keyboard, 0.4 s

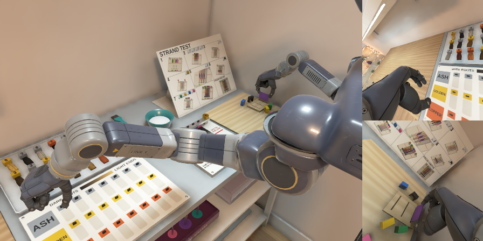R 414 624 1179, 10 99 10, -72 0 70, 27, tips 15 17 124, 15 74 125, 6 44 68, -10 41 61, -21 41 55. L -275 527 430, 0 100 0, 100 0 -2, 36, tips 16 -21 124, 24 -72 126, 6 -72 125, -10 -40 66, -22 -39 60. Base. Camera 692, 2 56 83, 100 -3 0

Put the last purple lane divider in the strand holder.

R> a51 r27 s66 x15 middle 0 0 -4 ring 0 1 -1 little -1 0 -3
